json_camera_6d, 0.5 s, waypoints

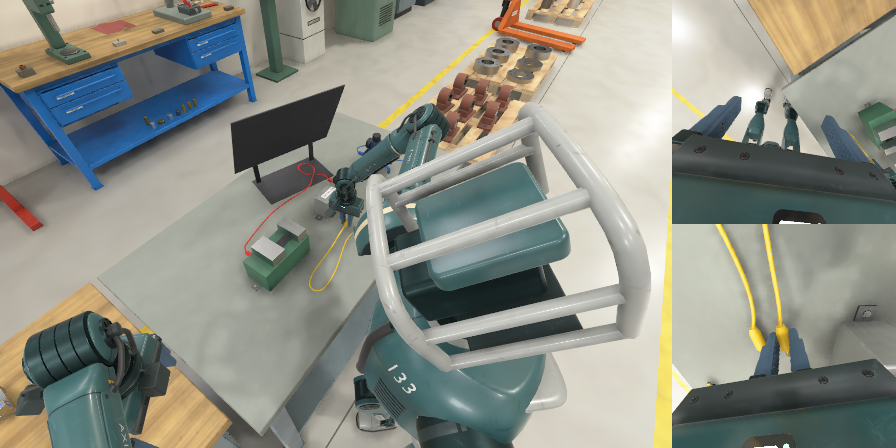R 39 -9 1171, 4 61 79, -91 -30 28, 14. L -267 267 488, 1 67 74, -12 -74 66, 110. Base. Camera 1777, -1 -67 -74
{"right": {"position": [0.039, -0.009, 1.171], "rotation": [-0.407, 0.734, -0.544, -0.912, -0.299, 0.279], "gripper": 0.014}, "left": {"position": [-0.267, 0.267, 0.488], "rotation": [-0.993, 0.091, -0.073, -0.117, -0.739, 0.664], "gripper": 0.110}, "base": [0.000, 0.000, 0.000]}

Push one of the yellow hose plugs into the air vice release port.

{"right": {"position": [-0.017, -0.037, 1.109], "rotation": [-0.799, 0.502, -0.332, -0.597, -0.591, 0.543], "gripper": 0.000}, "left": {"position": [-0.266, 0.268, 0.488], "rotation": [-0.993, 0.092, -0.072, -0.117, -0.739, 0.664], "gripper": 0.110}, "base": [0.000, 0.000, 0.000]}
